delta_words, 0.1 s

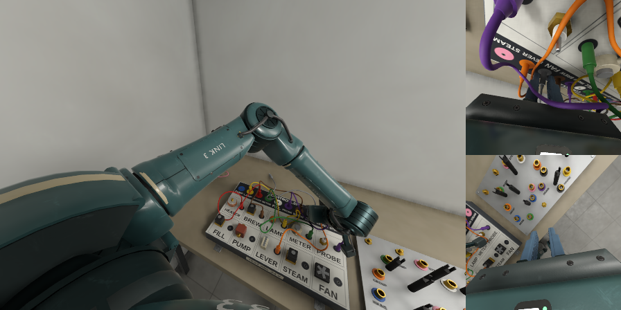R 381 350 9, 23 97 12, 44 1 -90, 22. L 285 476 335, 5 79 61, -100 0 8, 16. Base. Head 40 34. Camera 537, 0 56 83, 100 0 0

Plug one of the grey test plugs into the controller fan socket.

R down 1 L up 3 near 2 tipaway 0 open 9 B500500500
